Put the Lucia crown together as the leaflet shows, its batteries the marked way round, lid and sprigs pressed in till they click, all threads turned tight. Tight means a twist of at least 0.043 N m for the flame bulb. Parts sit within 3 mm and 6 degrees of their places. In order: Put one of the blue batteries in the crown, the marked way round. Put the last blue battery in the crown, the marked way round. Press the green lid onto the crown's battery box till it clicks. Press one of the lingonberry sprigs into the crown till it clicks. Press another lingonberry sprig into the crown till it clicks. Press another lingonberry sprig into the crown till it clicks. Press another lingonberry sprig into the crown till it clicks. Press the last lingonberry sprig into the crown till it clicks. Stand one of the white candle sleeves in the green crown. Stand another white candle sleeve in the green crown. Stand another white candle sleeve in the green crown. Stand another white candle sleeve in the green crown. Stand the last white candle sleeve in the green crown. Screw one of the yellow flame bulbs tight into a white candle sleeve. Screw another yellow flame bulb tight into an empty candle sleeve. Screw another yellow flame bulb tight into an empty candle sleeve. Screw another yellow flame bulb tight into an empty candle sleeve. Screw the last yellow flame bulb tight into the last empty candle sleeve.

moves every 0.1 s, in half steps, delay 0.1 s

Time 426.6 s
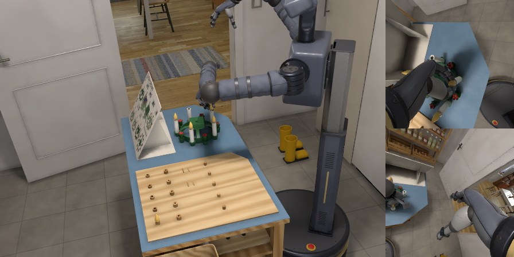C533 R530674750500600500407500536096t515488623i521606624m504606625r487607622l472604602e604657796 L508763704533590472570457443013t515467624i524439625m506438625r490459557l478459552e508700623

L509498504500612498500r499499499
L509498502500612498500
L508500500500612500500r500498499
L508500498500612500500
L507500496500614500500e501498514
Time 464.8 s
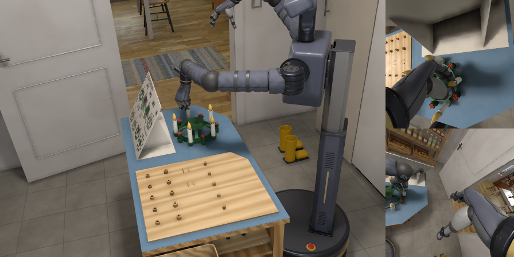C533 R530674750500600500407500536096t515488623i521606624m504606625r487607622l472604602e604657796 L476763711531590531564456563014t515468624i524440625m506439626r490459565l479460558e510696638

L498500502500554500500r500500497l501499498
L497500505500582500500l501499498
L497500507500604500500r500500497l501499498e498500492
L498500509500612502500t499490497l500500498
L500500508500612502500t499489497i499505499m500506497r499500497l500500498
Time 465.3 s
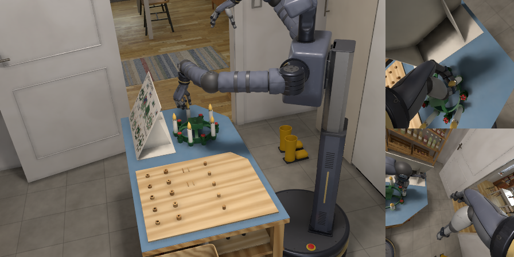C533 R530674750500600500407500536096t515488623i521606624m504606625r487607622l472604602e604657796 L476763711543590503590456507013t516468624i524440625m506439626r491459560l479459554e509696637

L502500508500612500500t500488497m500507497l500500498e501504504
L503500505500612500500t500487496r500499498l500499498e501504506
L505500505500612500500r500499498
L507500505500612500500i499506498l500499499
L509500502500612500500m500508496r500499499
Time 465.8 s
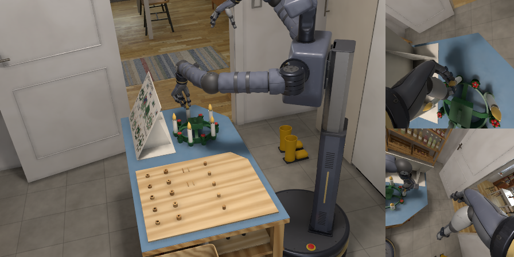C533 R530674750500600500407500536096t515488623i521606624m504606625r487607622l472604602e604657796 L476763712528590466558457431013t516467624i524440625m506439626r490459557l479459552e510698638

L508500500500612500500e503508522
L508500500500612498500e508504519
L508500498500614500500t499488496r499499499e505502523
L507500496500614500500
L507500494500612500500
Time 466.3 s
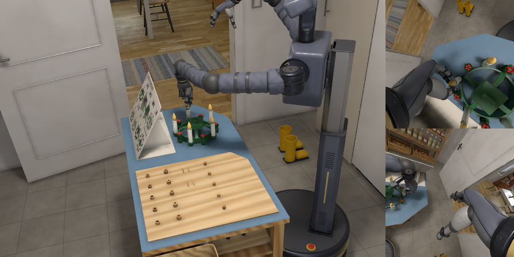C533 R530674750500600500407500536096t515488623i521606624m504606625r487607622l472604602e604657796 L477763712480590461460456419013t516467624i524440625m506439626r490458556l478458551e511701644

L507500492500612498500
L505500493498612500500
L502500491498612500500e503490512
L500498492500612500500
L498498492500612500500
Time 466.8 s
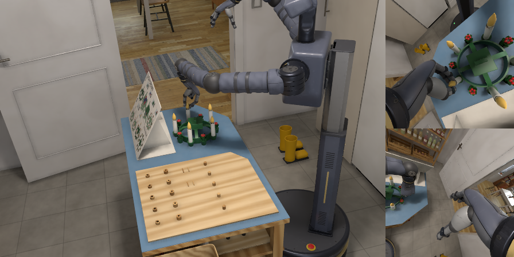C533 R530673750500600500407500536096t515488623i521606624m504606625r487607622l472604602e604657796 L477763711457590493411456485013t516468624i524440625m506439625r490457556l478458551e512701646

L498500492498606500500
L499500494498586500500
L499498496500558500500t500492498i499503499m500506498
L500498498500528500500t500498500i500501500m500501500
Lt500501500i500499500m500499500
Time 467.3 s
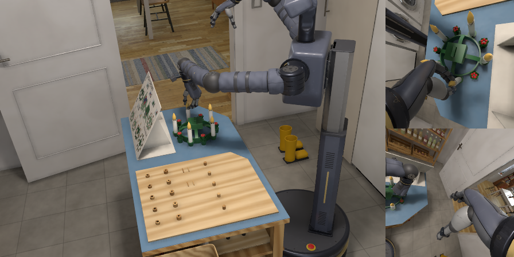C533 R530674750500600500407500536096t515488623i521606624m504606625r487607622l472604602e604657796 L477763711466590528430456557013t516468624i524440625m506439626r490457556l478458551e512701645

Lt500502500i500498500m500497500
L500500500t500503500i500496500m500496500
Lt500505500i500494500m500494500r500500501l500500501
Lt500504500m500496500r500500503l501502503
Lr500501504l500501503
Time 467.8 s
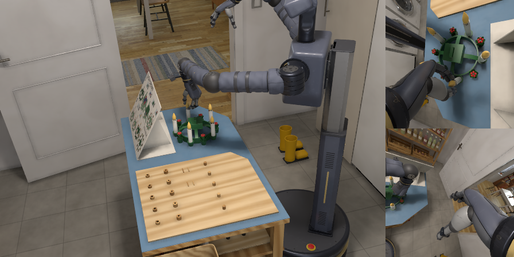C533 R530674750500600500407500536096t515488623i521606624m504606625r487607622l472604602e604657796 L477763711467590529433456559025t516473624i524434625m506433626r490458557l478459552e512700645

Lr500502507l501502505
Lr500501504l500501503
L500500500500492500500r500499503
L502500502500468500500r500500502l500500502e501498504
L503500503500438500500r500501503
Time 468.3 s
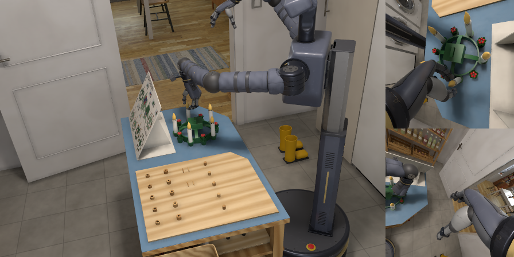C533 R530673750500600500407500536096t515488623i521606624m504606625r487607622l472604602e604657796 L477763711464590525427456552027t515474624i524433625m506432626r490458563l478461557e512700646

L501500506500412500500
L502500508500396500500l501500501e502500508
L500498508500388500500l501500501
L497498507500388500500
L499500504502388500500
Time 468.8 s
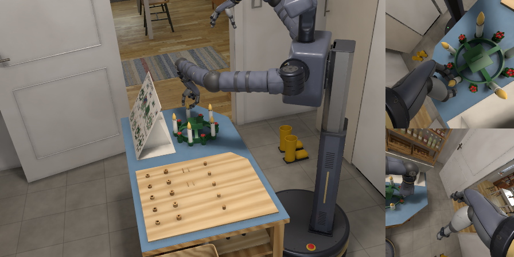C533 R530674750500600500407500536096t515488623i521606624m504606625r487607622l472604602e604657796 L477763711459590485415456471027t515474624i524433625m506432626r490460566l479461559e512701647

L497500505500388502500e496500480
L495500503500388502500
L493500504500388500500
L492500502502388500500e491492479
L492500502502388502500e492484473
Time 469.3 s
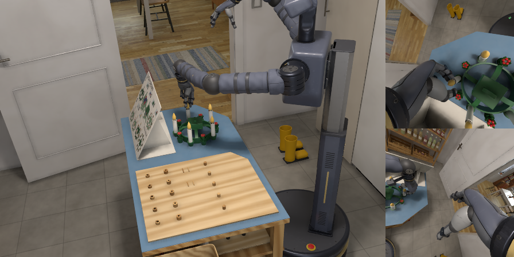C533 R530674750500600500407500536096t515488623i521606624m504606625r487607622l472604602e604657796 L477763711492590457484456412027t515474624i524433625m506432626r490460566l479460559e511701642

L494498499500388502500
L495500497500388500500
L493500495500386500500
L493500495500386500500e497486486
L497498495502388500500
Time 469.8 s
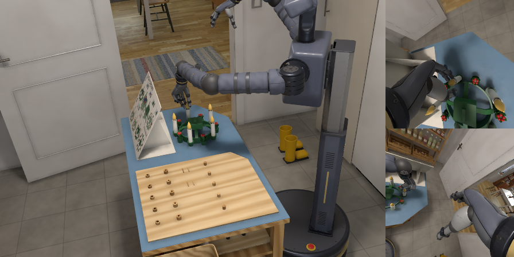C533 R530674750500600500407500536096t515488623i521606624m504606625r487607622l472604602e604657796 L477763711533590472569456443027t515474624i524433625m506432626r490460566l479460559e509698637

L496498493500388500500
L498498492500388500500e498488502
L501500494500388500500e501490504
L503500493500388500500
L503500495500396500500
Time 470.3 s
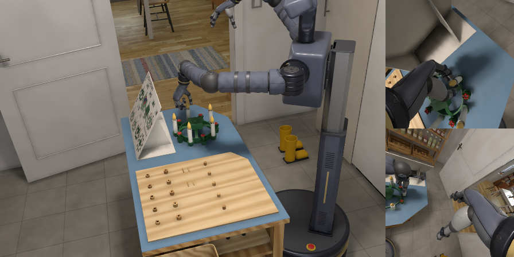C533 R530673750500600500407500536096t515488623i521606624m504606625r487607622l472604602e604657795 L477763711540590516584457532027t515474624i524433625m506432626r490460566l479460559e509696637

L501500496500420500500e502500510
L502500498500450500500
L502500498500476500500
hold
L500500500
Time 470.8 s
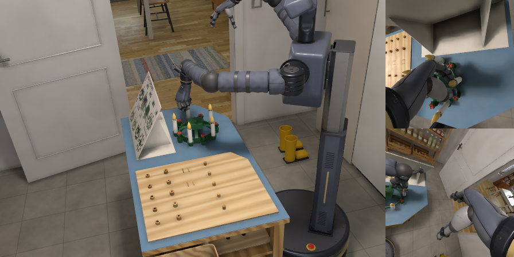C533 R530674750500600500407500536096t515488623i521606624m504606625r487607622l472604602e604657796 L477763711530590531564457564027t515474624i524433625m506432626r490460566l479460559e509696638

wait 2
Lt500498500i500502500m500503499
Lt500495500i500505500m500506500
Li500505500m500506500
Lt499495500i500505500m500505500
Lt499496500i500505500m500506500
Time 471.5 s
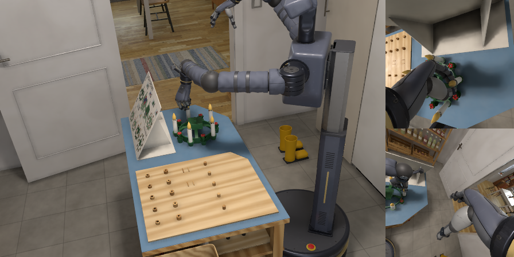C533 R530674750500600500407500536096t515488623i521606624m504606625r487607622l472604602e604657795 L476763711530590531564457563016t515469625i524438626m506439626r490460566l479460559e509696638

Lt500498500i500505500m500506500
Lt500498499i499502499m500502499
Lt501492498i499503499m500503498r500500499l500500499
Lt501487496i499504498m500504497r500500497l500500497
Lt501486496i499505498m500506497
Lt501486496i499506498m500507497r500500497
L498500500500516500500r500500497l501499498
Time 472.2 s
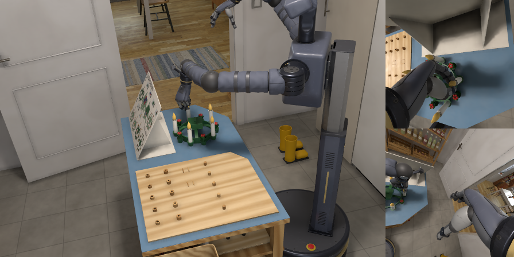C533 R530673750500600500407500536096t515488623i521606624m504606625r487607622l472604602e604657795 L477763711530590531564457563013t515468624i524440625m507440626r490460563l479460556e509696638

L497500503500540500500m499508497l501499498
L497500505500570500500r500500497l501499498e499494494
L497500507500596500500r500499497l500500498
L497500507500608500500
L500500508500612500500r500499497l500500498
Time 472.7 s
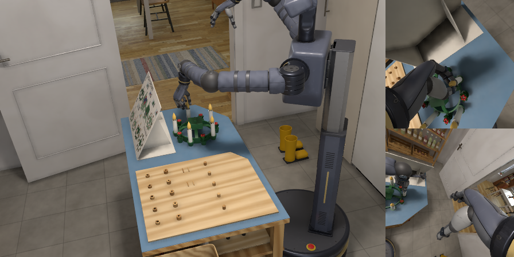C533 R530674750500600500407500536096t515488623i521606624m504606625r487607622l472604602e604657796 L476763711543590504590457507012t516468624i524440625m506441626r490459559l479459553e509696637

L502500508500612500500e500502500
L504500507500612500500
L505500505500612500500t500487496m500506497r500499499l500499499
L507500505500612500500
L509500502500612500500
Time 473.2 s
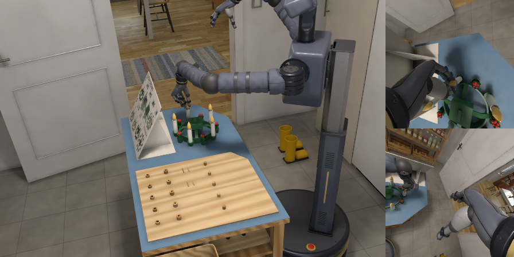C533 R530674750500600500407500536096t515488623i521606624m504606625r487607622l472604602e604657796 L476763712524590464551457426012t516467624i524440625m506441625r490458556l478459551e510699639

L509500502500614498500r500498499e506506519
L508500500500614498500
L508500498500612500500
L509500496500612500500
L507500494500612500500e506500517
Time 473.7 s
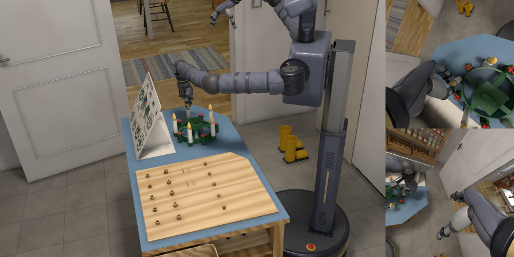C533 R530674750500600500407500536096t515488623i521606624m504606625r487607622l472604602e604657796 L477763712480590461460457419012t516467624i524440625m506441625r490457556l478458551e511702644

L507500492500612500500
L505500493498612500500
L503500493498614500500
L500500492498614500500e502494510
L500500492498612500500e500490502
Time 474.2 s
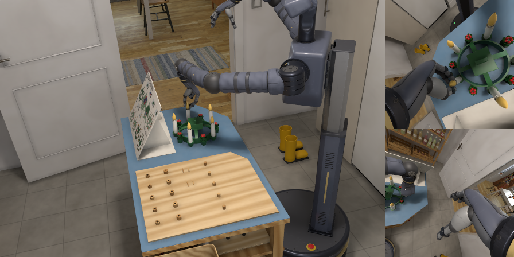C533 R530674750500600500407500536096t515488623i521606624m504606625r487607622l472604602e604657796 L477763711456590498410456495012t516467624i524440625m506441625r490457556l478458551e512701647

L498500490498610500500e498494500
L496500493500596500500t499487496e497494495
L497500495500572500500t499488496e496492499
L498500498498542500500t499495499i499503499m500503499
L498500500500516500500t501500500i500499500m500499500
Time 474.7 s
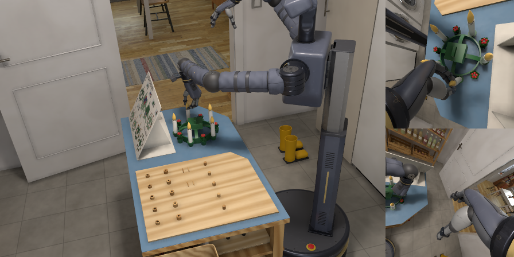C533 R530673750500600500407500536096t515488623i521606624m504606625r487607622l472604602e604657796 L477763711467590528432457559012t515467624i524440625m506440625r490457556l478458551e512700646

L500500500500504500500t500502500i500498500m500498500
Lt500503500i500497500m500497500
Lt500504500i500496500m500496500
Lt500505500i500494500m500494500r500501502l500501501
Lt500503500i500496500r500502506l501502505
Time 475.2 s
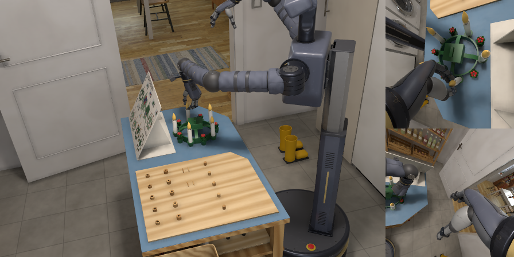C533 R530674750500600500407500536096t515488623i521606624m504606625r487607622l472604602e604657796 L477763711468590529433457560020t515471625i524436625m506437625r490457556l478458551e512700646

Lm501497500r500502504l500501504
Lr500503504l500501503
L500500500500498500500r500502504l500500502
L500500502500480500500
L503500503500452500500
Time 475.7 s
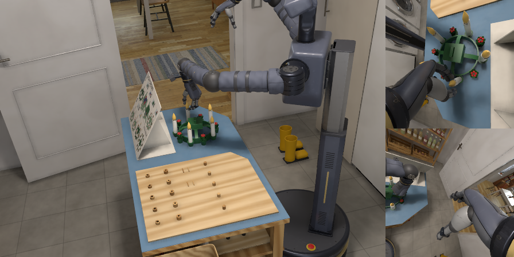C533 R530674750500600500407500536096t515488623i521606624m504606625r487607622l472604602e604657796 L477763711466590527429457556026t515474624i524433625m506433625r490461563l478460556e512700646

L503500505500424500500r500500502l500500502
L501500506500402502500
L501500506500390502500e500504500
L499498506502388500500r500499501l501501502
L497498507502388500500e498498490
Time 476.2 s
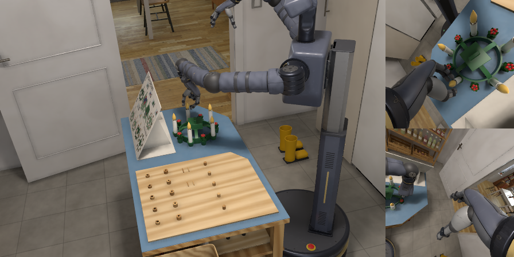C533 R530673750500600500407500536096t515488623i521606624m504606625r487607622l472604602e604657796 L477763711457590490412456480026t515474625i524433625m506433625r490460565l478461559e512702647

L495500505500388500500
L495500505500388500500
L495500503500388500500e494498481
L495500503500388500500
L492500502500388502500
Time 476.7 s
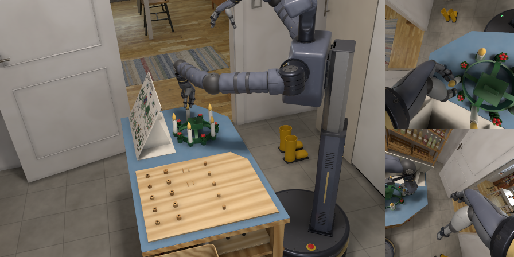C533 R530674750500600500407500536096t515488623i521606624m504606625r487607622l472604602e604657796 L477763711488590458475456414026t515474625i524432625m506433625r491460566l479461560e511701643

L494500499502388502500e491490475
L493498497502388502500
L493498497500388500500
L495500495500388500500e495484487
L495500495500388500500
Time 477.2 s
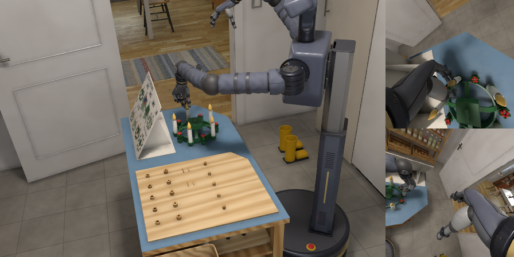C533 R530674750500600500407500536096t515488623i521606624m504606625r487607622l472604602e604657796 L477763711530590468563457435026t515474625i524432625m506433625r491460566l479461560e509698638

L495500495500386500500
L498500492500386500500e499492496
L500500492500388500500e500490500
L500498492500388500500e501494504
L503500493500388500500e502496510
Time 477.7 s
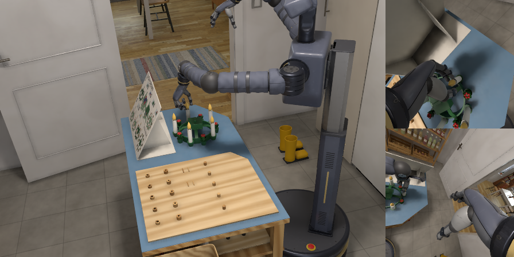C533 R530674750500600500407500536096t515488623i521606624m504606625r487607622l472604602e604657796 L477763711542590511587457523026t515474625i524432625m506433625r491460566l479461560e509696637

L503500495500408500500
L502500498500436500500
L502502498500464500500
L500500500500486500500
hold
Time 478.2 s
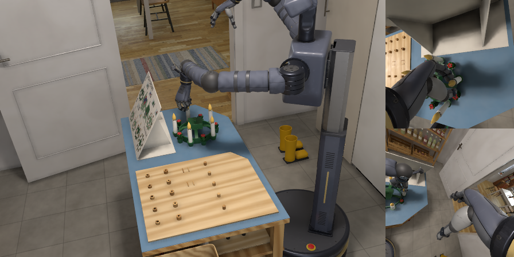C533 R530674750500600500407500536096t515488623i521606624m504606625r487607622l472604602e604657796 L476763711530590531564457564026t515474625i524432625m506433625r491460566l479461560e510696638

hold
Lt500498500i500502500m500502500
Lt500494500i500505500m500505500
L500498500i500505500m500505500
Lt500495500i500506500m500505500
Lt500495500i500506500m500506500
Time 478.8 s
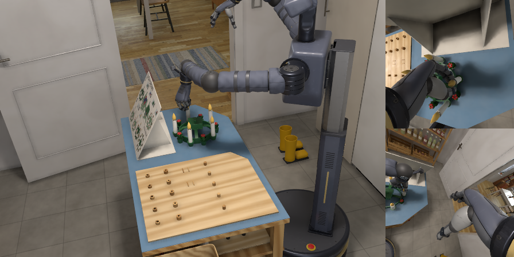C533 R530674750500600500407500536096t515488623i521606624m504606625r487607622l472604602e604657796 L476763711530590531564457563016t515468625i524437626m507437626r491460566l479461560e510696638

Lt500495500i499501500m500500499
Lt500496499i499502499m500502499
Lt501491497i499504499m499504498r500500498l500499498
Lt501487495i499507497m499507497r500500497l501500497
L500500500500516500500
L498500502500538500500t501487496i499508498m500508497r500500497l501500497
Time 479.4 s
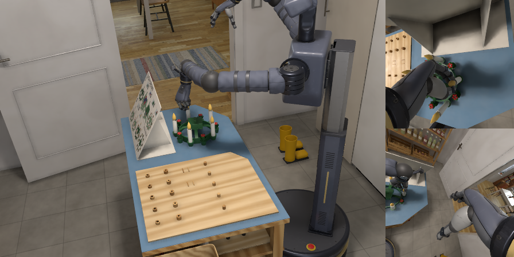C533 R530674750500600500407500536096t515488623i521606624m504606625r487607622l472604602e604657796 L476763711531590530565457562013t515466624i524439625m506438625r491460564l479461558e510696638

L497500503500564500500i499507498r499500497
L497500505500588500500l500500498e498492492
L497500507500602500500r500500497l500500498
L500500508500606500500
L502500508500604500500r500499497l500499498
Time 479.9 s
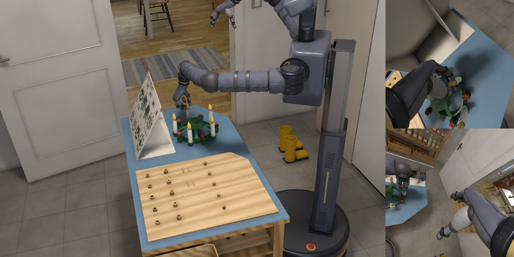C533 R530674750500600500407500536096t515488623i521606624m504606625r487607622l472604602e604657796 L476763711543590497590457493012t515467624i524440625m506439626r490460560l479461554e509696637

L504500507500604500500
L504500507500606500500e503506503
L505500505500606500500r500499498l500499498e501506512
L507498505500604500500
L507500505500604500500
